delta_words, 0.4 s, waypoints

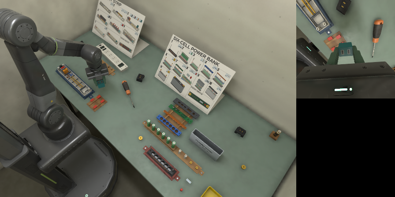R -263 976 741, 0 100 0, 94 0 34, 37. Base. Camera 1944, 1 84 54, 100 -1 0

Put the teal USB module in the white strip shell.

R left 106 down 34 away 36 tipaway 1 ccw 18 close 10 B500500500
